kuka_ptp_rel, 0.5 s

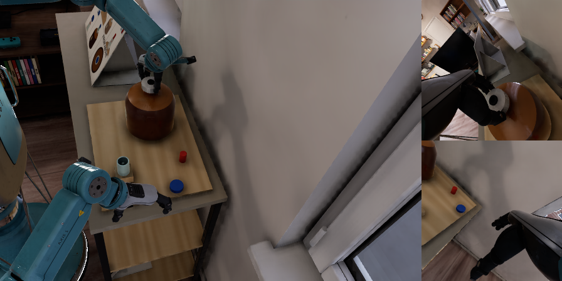R joints 8 54 -8 139 34 -84 42, 402 -296 169, 0 0 -100, 100 0 0, 96, tips 15 -12 123, 21 106 124, 4 106 125. L joints 105 1 -117 63 98 -105 161, 528 118 201, 1 0 -100, 24 -97 0, 50, tips 16 -14 124, 23 -80 125, 6 -78 125. Torso joints 295. Camera 311 -713 955, 32 57 -76, 93 -34 14

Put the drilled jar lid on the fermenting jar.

R: PTP_REL {A1 -0.02, A2 -0.09, A3 -0.17, A4 -0.23, A5 -0.14, A6 0.17, A7 -0.09}
L: PTP_REL {A1 5.00, A2 15.04, A3 -0.82, A4 33.50, A5 -28.34, A6 18.61, A7 -31.33}
L: GRIP(34.6)
L: SET_thumb({thumb_x -0.6, thumb_y -1.5, thumb_z -0.1})
L: SET_middle({middle_x -0.2, middle_y 1.0, middle_z -0.1})
SET_torso({t1 0.9})
